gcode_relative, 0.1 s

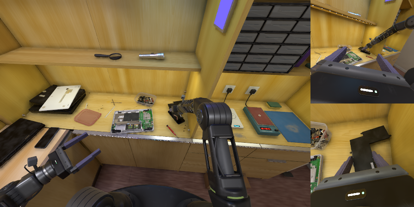R 744 -103 43, 60 17 -78, 23 -97 -3, 72. L 291 327 266, 79 -60 -7, -61 -79 -2, 110. Camera 54 8 778, 71 6 -70, 8 -100 0

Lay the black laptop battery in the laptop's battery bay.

T1 G91 G1 X-3.9 Y13.5 Z12.1 A0.1 B-0.1 C1.3 S59.7
T2 G91 G1 X-0.1 Y0.1 Z0.0
